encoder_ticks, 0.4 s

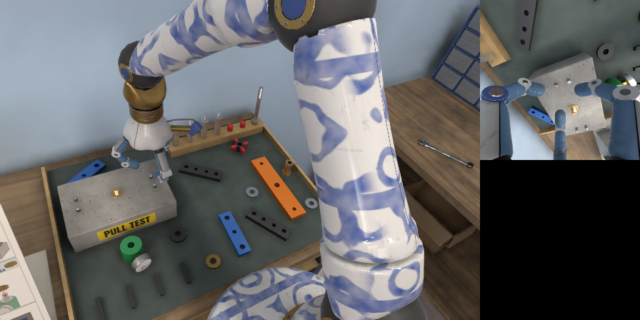R joints 3 34 22 100 -16 48 -103, 525 117 900, 2 2 -100, -63 78 0, 49, tips 0 -33 133, 28 16 133, -28 17 134. Torso joints 517. Base. Camera 42 229 1453, 56 -40 -73, -47 -88 11
2083,2435,2302,3187,1868,2591,879,49,0,-33,133,28,16,133,-28,17,134,517,0,0,2048

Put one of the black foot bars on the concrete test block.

2213,2483,2311,3172,1832,2582,661,49,0,-32,133,28,16,133,-28,17,133,517,0,0,2048
